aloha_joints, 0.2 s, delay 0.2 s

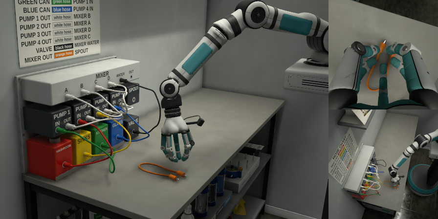R joints -46 70 67 22 51 -18, 446 501 72, -27 13 -95, 64 76 -8, 33, tips 0 -24 147, 23 -7 146, 14 20 146, -14 20 147, -23 -7 147. Torso joints 878. Base. Camera -110 1666 641, 45 -84 -29, -88 -48 3
[-0.799, 1.214, 1.173, 0.375, 0.891, -0.321, 0.21, 0.000, -0.024, 0.147, 0.023, -0.007, 0.146, 0.014, 0.020, 0.146, -0.014, 0.020, 0.147, -0.023, -0.007, 0.147, 0.878, 0.000, 0.000, 0.000]

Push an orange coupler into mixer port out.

[-0.812, 1.263, 1.112, 0.361, 0.939, -0.380, 0.21, 0.000, -0.025, 0.147, 0.023, -0.007, 0.147, 0.014, 0.020, 0.147, -0.015, 0.020, 0.147, -0.023, -0.007, 0.147, 0.878, 0.000, 0.000, 0.000]
